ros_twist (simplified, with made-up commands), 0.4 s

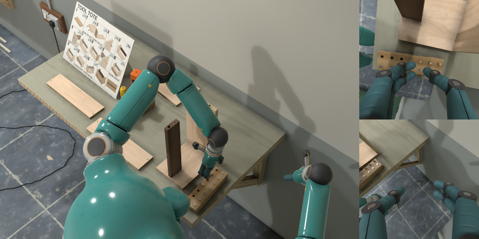R 586 -94 215, 22 49 -85, 91 -42 -1, 60, tips 0 -39 146, 12 38 147, -12 38 147. L 376 151 108, -5 14 -99, 90 43 2, 14, tips 0 17 144, 12 -15 146, -12 -14 146. Base. Camera -202 -713 1605, 31 58 -76, 86 -50 -3

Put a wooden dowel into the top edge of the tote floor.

right_twist: {linear: {x: 0.000, y: 0.000, z: 0.000}, angular: {x: 0.00, y: 0.00, z: 0.00}}
right_gripper: {position: 0.060}
right_thumb: {thumb_x: 0.000, thumb_y: 0.000, thumb_z: 0.000}
right_index: {index_x: 0.000, index_y: 0.000, index_z: 0.000}
right_middle: {middle_x: 0.000, middle_y: 0.000, middle_z: 0.000}
left_twist: {linear: {x: 0.017, y: -0.015, z: -0.047}, angular: {x: -0.30, y: -0.10, z: 0.02}}
left_gripper: {position: 0.018}
left_thumb: {thumb_x: 0.000, thumb_y: 0.000, thumb_z: 0.000}
left_index: {index_x: 0.000, index_y: 0.000, index_z: 0.000}
left_middle: {middle_x: 0.000, middle_y: 0.000, middle_z: 0.000}
cmd_vel: {linear: {x: 0.000, y: 0.000}, angular: {z: 0.000}}
